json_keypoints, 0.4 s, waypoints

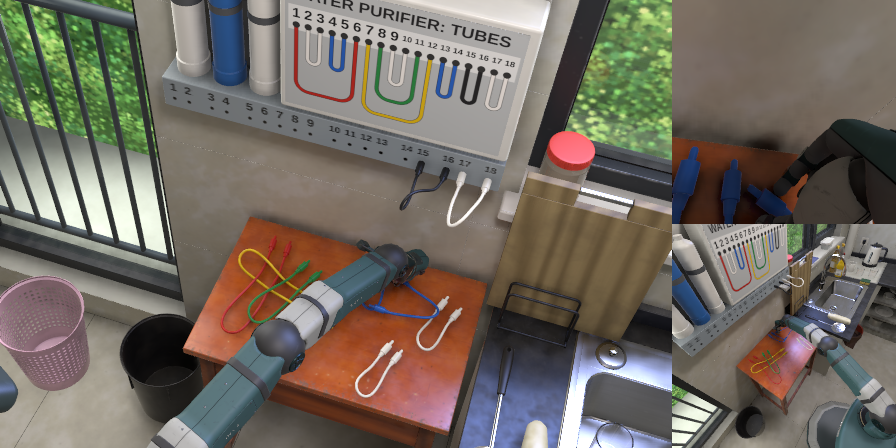R 829 -195 15, 6 16 -99, 88 -48 -3, 12, tips 15 28 124, 15 65 125, 7 44 75. Base. Camera -333 -455 1649, 59 22 -78, 40 -91 4
{"arm": {"points": [822.4, -213.7, 133.5, 815.4, -187.0, 15.7, 843.3, -202.3, 14.8], "thumb": [15.1, 27.7, 124.2], "index": [15.3, 65.4, 125.5], "middle": [6.6, 43.7, 74.7]}, "base": [0.0, 0.0, 0.000]}

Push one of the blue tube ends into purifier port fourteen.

{"arm": {"points": [822.5, -213.7, 131.1, 818.5, -188.6, 13.1, 840.5, -200.7, 12.5], "thumb": [15.1, 32.7, 124.2], "index": [15.4, 60.8, 125.3], "middle": [6.6, 43.7, 74.9]}, "base": [-0.1, 0.0, 0.000]}
